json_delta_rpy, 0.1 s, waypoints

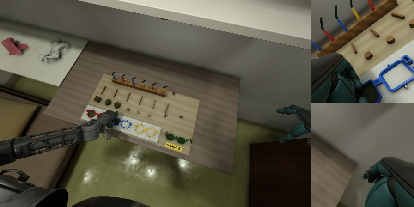R 449 -409 341, 0 0 -100, 100 0 0, 96, tips 15 -12 123, 21 106 124, 4 106 125, -13 107 122. L 321 316 27, 0 0 -100, -100 1 0, 8, tips 17 -30 106, 18 -63 107, 6 -43 74, -10 -40 66. Base. Head 17 69. Camera 213 17 821, 35 11 -93, 30 -96 0

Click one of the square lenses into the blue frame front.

{"right": {"position": {"x": -0.4, "y": -0.3, "z": 0.0}, "thumb": {"thumb_x": -0.1, "thumb_y": 0.1, "thumb_z": 0.0}}, "left": {"position": {"x": -3.9, "y": -1.2, "z": -9.7}, "rotation": {"roll": -0.5, "pitch": -0.2, "yaw": 0.0}, "grip": 0.08, "thumb": {"thumb_x": 0.0, "thumb_y": -0.5, "thumb_z": 0.5}, "index": {"index_x": -0.2, "index_y": -1.2, "index_z": -0.3}, "middle": {"middle_x": 0.0, "middle_y": -0.1, "middle_z": 0.2}, "ring": {"ring_x": 0.0, "ring_y": 0.0, "ring_z": 0.1}}, "base": {"forward": 0.0, "left": -0.5, "turn_left": 0.0}, "head": {"pan": 0.3, "tilt": -0.2}}
